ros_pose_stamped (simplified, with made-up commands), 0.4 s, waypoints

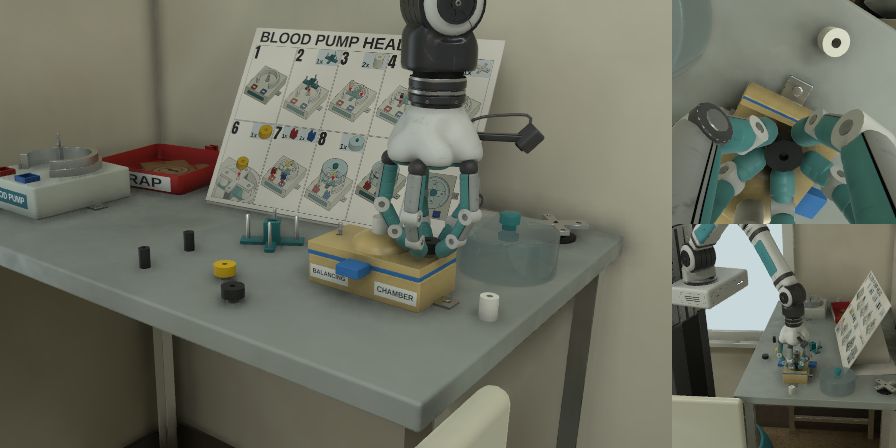R 573 -225 70, 0 0 -100, -98 20 0, 25, tips 0 -21 145, 20 -5 146, 10 18 146, -13 16 146, -19 -8 146. Base. Camera 2 -778 337, 59 75 -30, 79 -62 2
pose: {position: {x: 0.5732, y: -0.2252, z: 0.0704}, orientation: {x: 0.634, y: -0.774, z: 0.001, w: 0.001}}
gripper: {position: 0.0253}
thumb: {thumb_x: 0.0000, thumb_y: -0.0211, thumb_z: 0.1453}
index: {index_x: 0.0197, index_y: -0.0047, index_z: 0.1463}
middle: {middle_x: 0.0098, middle_y: 0.0181, middle_z: 0.1460}
ring: {ring_x: -0.0129, ring_y: 0.0156, ring_z: 0.1457}
little: {little_x: -0.0186, little_y: -0.0081, little_z: 0.1461}
base: {forward: 0.0000, left: 0.0000, turn_left: 0.000}

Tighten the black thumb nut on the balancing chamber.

pose: {position: {x: 0.5731, y: -0.2252, z: 0.0740}, orientation: {x: 0.664, y: -0.748, z: 0.001, w: 0.001}}
gripper: {position: 0.0321}
thumb: {thumb_x: 0.0000, thumb_y: -0.0237, thumb_z: 0.1459}
index: {index_x: 0.0235, index_y: -0.0065, index_z: 0.1464}
middle: {middle_x: 0.0129, middle_y: 0.0204, middle_z: 0.1461}
ring: {ring_x: -0.0146, ring_y: 0.0192, ring_z: 0.1462}
little: {little_x: -0.0225, little_y: -0.0089, little_z: 0.1462}
